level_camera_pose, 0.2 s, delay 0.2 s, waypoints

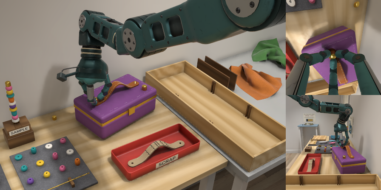R -131 635 927, 2 98 19, 8 -19 98, 14, tips 0 -17 153, 13 7 153, -13 8 152. Base. Camera 754, 2 56 83, 100 -3 0
R467659482502598519508481598014t500500500i500500500m500500500 B500500500

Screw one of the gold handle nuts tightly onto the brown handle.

R467659482512598516557481580000t500504498i499499499m501499499
